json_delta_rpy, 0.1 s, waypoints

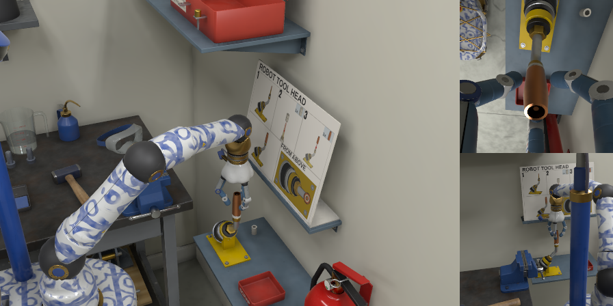R 563 131 236, 1 1 -100, 96 -29 0, 36, tips 0 -26 146, 23 13 146, -22 13 147. Camera 128 -1065 1212, 27 80 -54, 95 -32 1

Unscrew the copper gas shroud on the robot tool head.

{"arm": {"position": {"x": -0.2, "y": -0.2, "z": 0.6}, "rotation": {"roll": 0.0, "pitch": 0.1, "yaw": -34.9}, "grip": 0.18, "thumb": {"thumb_x": 0.0, "thumb_y": 5.0, "thumb_z": 0.0}, "index": {"index_x": -4.0, "index_y": -2.0, "index_z": 0.0}, "middle": {"middle_x": 5.0, "middle_y": -3.0, "middle_z": 0.0}}}
